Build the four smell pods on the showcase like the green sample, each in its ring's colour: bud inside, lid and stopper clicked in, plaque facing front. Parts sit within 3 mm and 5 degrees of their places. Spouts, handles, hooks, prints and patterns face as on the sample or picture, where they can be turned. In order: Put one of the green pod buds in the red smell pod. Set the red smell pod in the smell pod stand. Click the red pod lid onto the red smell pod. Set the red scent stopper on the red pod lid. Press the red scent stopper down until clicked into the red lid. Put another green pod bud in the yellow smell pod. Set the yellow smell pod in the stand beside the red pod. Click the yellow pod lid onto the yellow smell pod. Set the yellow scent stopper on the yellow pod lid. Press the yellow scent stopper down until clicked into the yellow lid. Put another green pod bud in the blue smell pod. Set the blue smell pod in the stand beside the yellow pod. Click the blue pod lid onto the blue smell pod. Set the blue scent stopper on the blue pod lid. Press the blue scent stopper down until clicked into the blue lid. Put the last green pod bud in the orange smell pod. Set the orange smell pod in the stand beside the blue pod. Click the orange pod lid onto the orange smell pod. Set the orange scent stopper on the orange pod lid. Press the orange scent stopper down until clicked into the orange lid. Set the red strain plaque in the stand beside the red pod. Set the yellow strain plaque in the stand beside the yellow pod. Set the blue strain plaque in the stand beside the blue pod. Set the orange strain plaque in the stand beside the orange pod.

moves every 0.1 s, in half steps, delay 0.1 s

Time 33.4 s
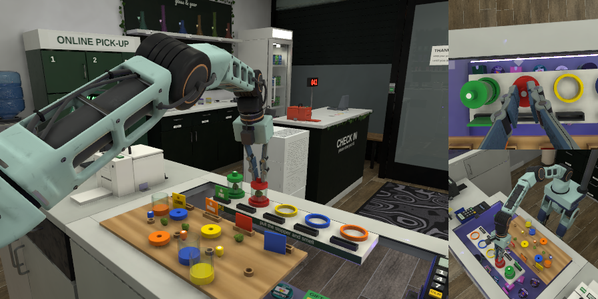C514 R527574466515596525587500451016e483500367

hold
hold
R500490500
R500482500
R498480499
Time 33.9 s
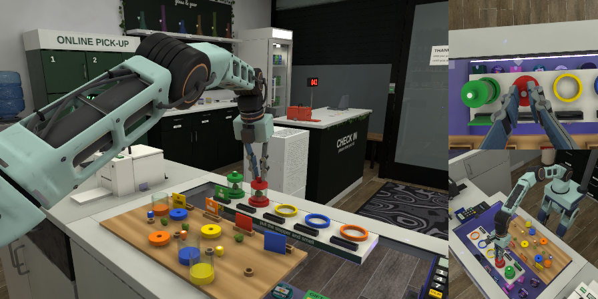C514 R527572466515596526587500451016e482499367

R500484500
R500490500
hold
hold
hold
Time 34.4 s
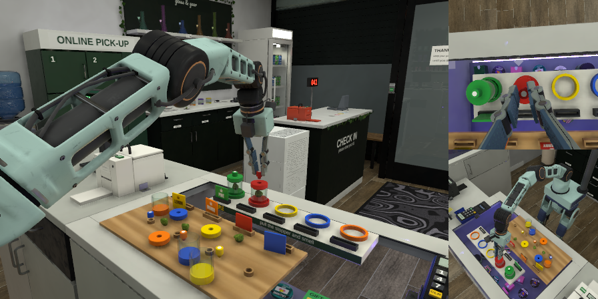C514 R526569466515596525587500451016e482499367

R500512500
R499522502
R501526503
R500522500e511508497
R500526500e512508496
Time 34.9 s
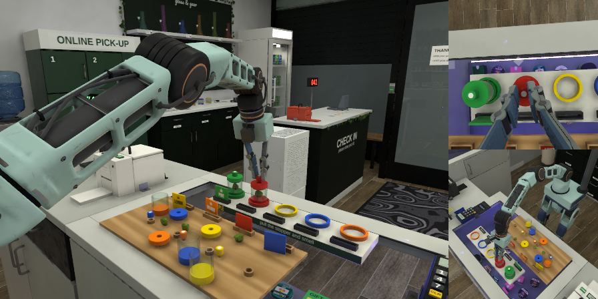C514 R526574466515596525587499451016e483500367

R500530500e507506500
R500540500
R500548500
R500550500
R500548500
